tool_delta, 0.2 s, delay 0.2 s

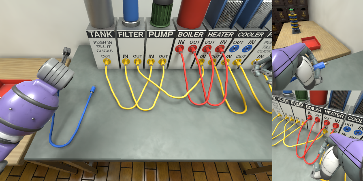R 403 310 282, -42 87 -26, -17 20 96, 16, tips 17 25 107, 17 68 108, 6 43 74, -10 40 66. L -315 410 381, 4 84 54, 100 0 -7, 3, tips 18 -34 106, 18 -59 109, 6 -45 62, -10 -43 55. Base. Head 0 52. Camera 501, 0 79 62, 100 0 0

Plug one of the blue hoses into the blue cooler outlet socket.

R500500500500500500499t500500500i500500500m500500500r500500500 L572499402495506507497t502478487i505522484m500500501r500500501 B500500500 E501500
